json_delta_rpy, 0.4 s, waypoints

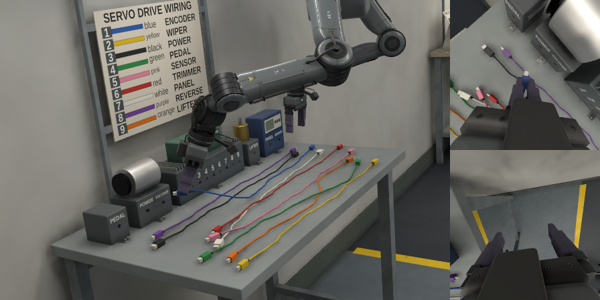R 221 -238 847, 9 -2 -100, -29 -96 -1, 94. L 357 652 923, 40 14 -91, 32 -95 0, 13. Base. Camera -197 2014 1411, 29 -92 -27, -96 -27 -11

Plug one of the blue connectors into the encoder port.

{"right": {"position": {"x": 0.0, "y": 0.2, "z": 0.1}}, "left": {"position": {"x": 20.5, "y": -28.5, "z": -19.6}, "rotation": {"roll": -0.1, "pitch": -0.1, "yaw": -25.0}, "grip": 0.00}, "base": {"forward": 0.0, "left": -0.1, "turn_left": 0.0}}
